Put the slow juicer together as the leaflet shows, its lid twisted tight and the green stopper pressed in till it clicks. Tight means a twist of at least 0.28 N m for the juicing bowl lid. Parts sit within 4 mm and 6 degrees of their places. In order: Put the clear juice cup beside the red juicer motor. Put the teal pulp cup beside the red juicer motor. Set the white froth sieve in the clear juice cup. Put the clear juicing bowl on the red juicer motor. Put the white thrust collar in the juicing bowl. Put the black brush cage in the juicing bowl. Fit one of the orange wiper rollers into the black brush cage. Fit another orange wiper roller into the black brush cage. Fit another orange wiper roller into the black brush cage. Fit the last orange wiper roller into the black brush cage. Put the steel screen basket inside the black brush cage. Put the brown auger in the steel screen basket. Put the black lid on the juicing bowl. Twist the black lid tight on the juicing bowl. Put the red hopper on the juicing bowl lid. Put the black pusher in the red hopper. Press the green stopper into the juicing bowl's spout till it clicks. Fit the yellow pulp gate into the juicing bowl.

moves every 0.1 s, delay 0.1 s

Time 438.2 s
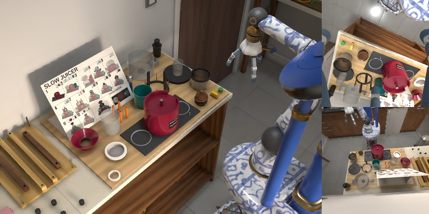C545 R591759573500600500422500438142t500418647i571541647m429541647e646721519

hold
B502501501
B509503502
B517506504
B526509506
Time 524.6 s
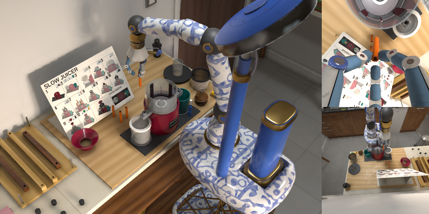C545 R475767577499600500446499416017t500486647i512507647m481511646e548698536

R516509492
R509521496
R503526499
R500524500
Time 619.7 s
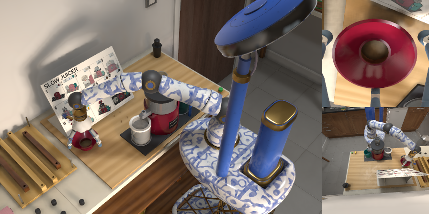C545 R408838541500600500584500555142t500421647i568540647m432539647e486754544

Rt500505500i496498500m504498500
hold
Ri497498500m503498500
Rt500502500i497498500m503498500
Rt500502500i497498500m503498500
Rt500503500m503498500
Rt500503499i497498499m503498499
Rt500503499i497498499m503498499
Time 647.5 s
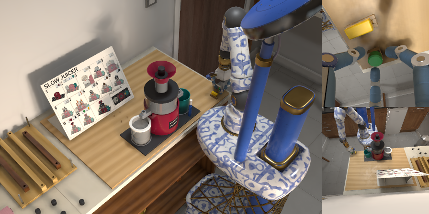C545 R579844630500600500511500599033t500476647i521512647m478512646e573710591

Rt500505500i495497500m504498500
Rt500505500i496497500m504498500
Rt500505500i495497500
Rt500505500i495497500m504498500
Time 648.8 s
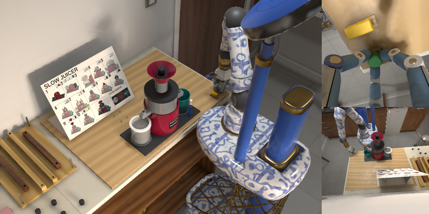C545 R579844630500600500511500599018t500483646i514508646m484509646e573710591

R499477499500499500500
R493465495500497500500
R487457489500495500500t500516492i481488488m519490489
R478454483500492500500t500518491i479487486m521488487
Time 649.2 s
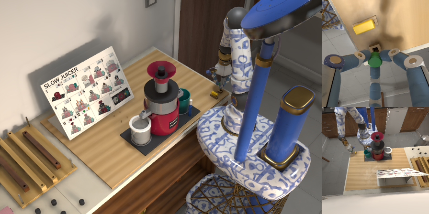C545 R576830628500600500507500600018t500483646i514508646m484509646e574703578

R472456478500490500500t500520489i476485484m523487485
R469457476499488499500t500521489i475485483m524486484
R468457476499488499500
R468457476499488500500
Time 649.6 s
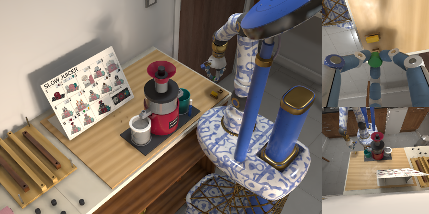C545 R564812618501600501492500600017t500484646i513508646m484509646e582697558

R468457476499488500500
R468457476499488500500
R468457475499489500500
R468457475499489501500
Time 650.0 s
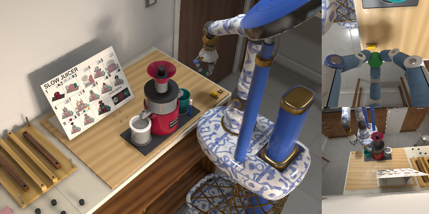C545 R551794609501600501475499597017t500484646i513508646m484509646e590697546

R468457476499488501500
R468457476499488500500
R467457475499488500500
R468458475499488500500
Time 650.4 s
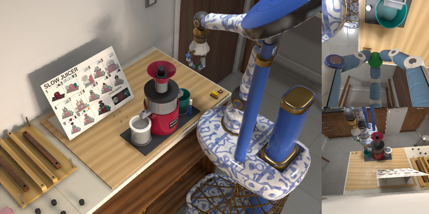C545 R537776599500600501459499591017t500484646i513508646m484509646e594697542

R468458476499488500500
R467458476499488500500i476484483
R466458475499488500500
R464463473499488500500
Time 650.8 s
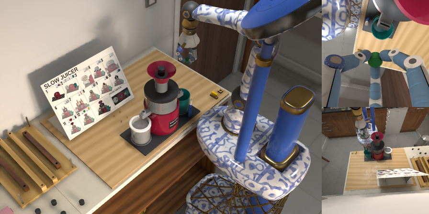C545 R524758589501600501444500583017t500484646i513508646m484509646e591697544

R461469470499488500500
R457476467499488500500
R455483466499488501500
R454491465499488501500
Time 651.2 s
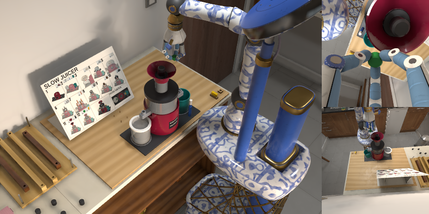C545 R507747576501600501431500572017t500484646i513508646m484509646e582697549

R454497464499489500500
R455505465499489500500
R458513468499489501500
R465525474499489501500
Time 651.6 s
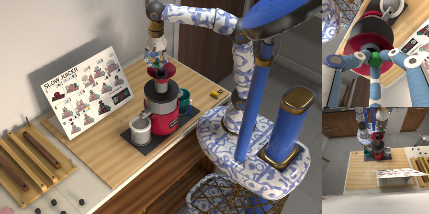C545 R488748562501600500420501560017t500484646i513508646m484509646e567699553

R473536479499489501500
R479546484499488501500
R483551486500488501500
R483555487500488501500
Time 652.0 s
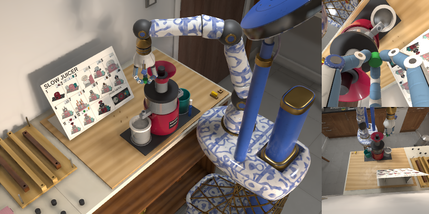C545 R478766555501600500411501546017t500484646i513508646m484509646e558701554

R484555488499489501500
R485552489499489501500
R488548491500490501500
R497542499500492501500
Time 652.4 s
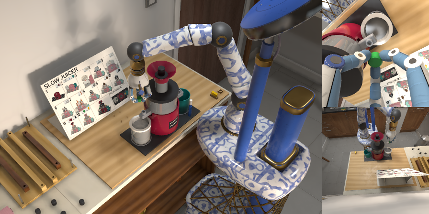C545 R472788551501600500405501532017t500484646i513508646m484509646e550705555

R506536508500495501500
R513525514500497501500
R514515514
R509506509t500518490i480485486m522488486
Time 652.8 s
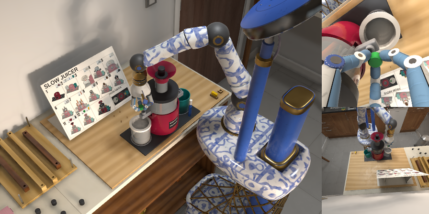C545 R476800555500600500404500527017t500484646i513508646m484509646e550705557

Rt500514493i484487490m518490490
hold
R500500500m517490490
Rt500518490i479486486m520488487
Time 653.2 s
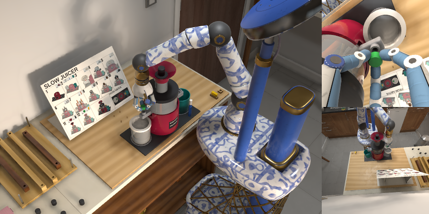C545 R476800556500600500404500527018t500483646i514508647m485509646e551705557

R500504499499500499500t500524486i472482479m527483480
R500507498t500525485i471482478m528483479
R500509499
R501509500
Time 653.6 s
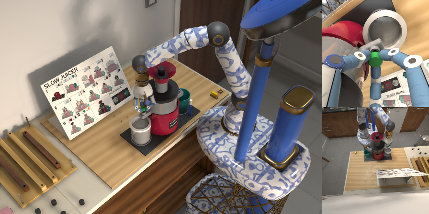C545 R476803555501600499404501527017t500484646i514508646m485509645e549705557

R502506499
R503503498
R503501497
R503501496
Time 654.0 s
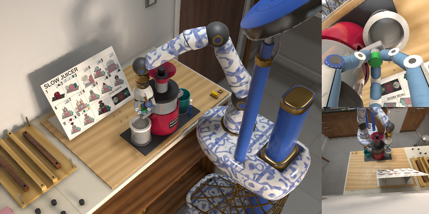C545 R477805555501600499404501527017t500484646i514508646m485509645e549705557

hold
R501500499
hold
hold
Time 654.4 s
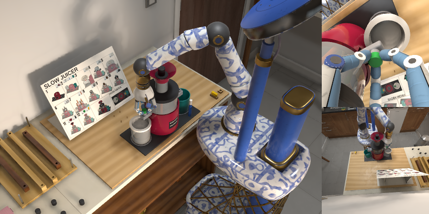C545 R478805554501600499404501527017t500484646i514508646m485509645e550705557

hold
R501503501
R502506501
R502508502i471482477m527482479
R502510502t500527483i467480473m531480475
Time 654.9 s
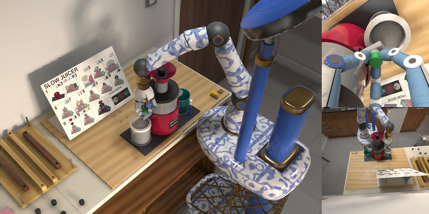C545 R478805554501600499404501527017t500484646i514508646m485509645e550705557

R502510502t500530480i464478469m534478471
Rt500532477i461477462m537478466
hold
Ri461477463
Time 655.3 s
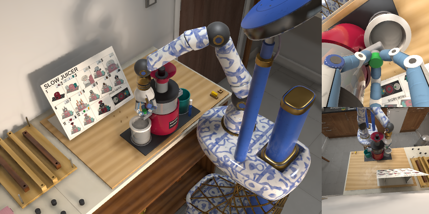C545 R478806554500600499404500527016t500485645i514508646m486510645e550705557

Rt500531478
R500504500
R499500499
R499498499
R499497499
Rt500529481i464479468m534479471
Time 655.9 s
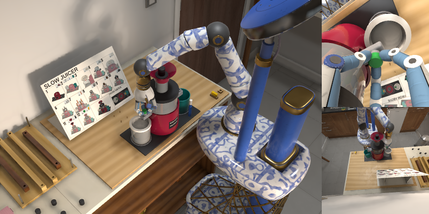C545 R478806554501600499404501527016t500485645i514508646m486510645e549706557

R500498500t500532478i461478463m537477466
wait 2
R500499500t500518490i477487485m522487486
R500501500t500499500i499500500m501500500
Ri501500500m499500500
Rt500499500i501501500m499501500
Rt500499499i501501499m499501499
Rt500498500i501501500m499501500
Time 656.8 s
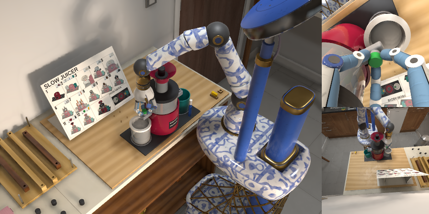C545 R478806554501600499404501527022t500482646i516509646m483511645e549705557

Rt500495500i506503500m496502500
Rt500494501m495502501
Rt500496501m496501501
Rm499500501
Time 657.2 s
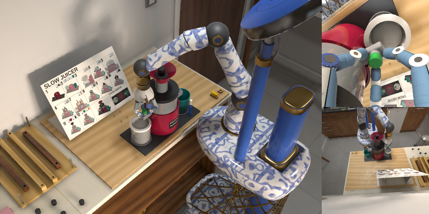C545 R478806554501600499404501527033t500476646i521512646m479513646e549705557

hold
Rt500499500
hold
R500499500t500497500i502501500m498501500
R500492500t500492500i507504500m493504500
R499483499t500490500i509505500m491505500
R495480494
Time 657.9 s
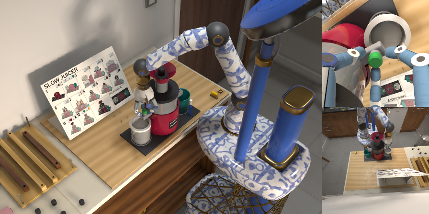C545 R478804554501600499404501527043t500470647i525515646m475515647e550705557

R488482487
R483481483m498501500
R483478482500499500500
R492471489500496500500
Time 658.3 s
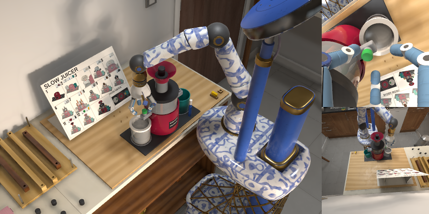C545 R472795549501600500404501526055t500465646i531518646m470518647e548706555

R502464499500494500500
R510456508499493500500
R514451511499492500500
R516448513500491500500
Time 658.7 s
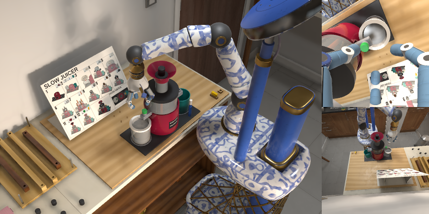C545 R474779549501600499402501518055t500464646i531518646m470518647e555703554

R517448513500490500500
R519450515500490499500
R522455519501491499500
R530467524501491500500
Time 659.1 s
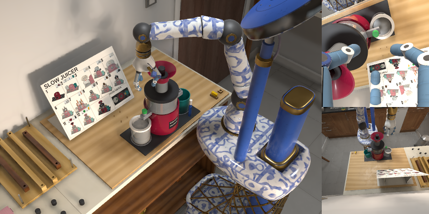C545 R483755556501600499400501502055t500464646i531518646m469518647e563700553

R538479530500490500500
R544488534500490499500
R544494535500491499500
R545500535500491499500
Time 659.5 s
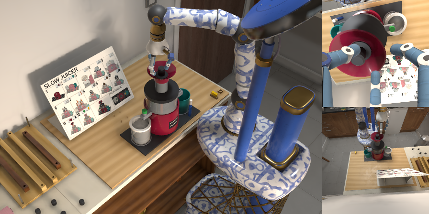C545 R498749567500600499401500490055t500464646i531518646m469518647e578697549

R545505536501491499500
R544512535501491499500
R541520533501490499500
R537530529500490499500
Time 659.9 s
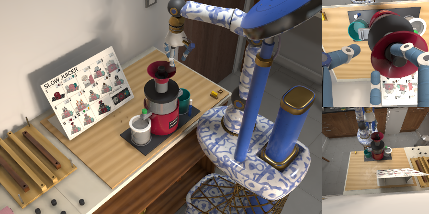C545 R517752581500600499403500476055t500464646i531518646m469518647e589697544

R533538526500491500500
R530543524501491500500
R529544523501491500500
R528545522501491499500
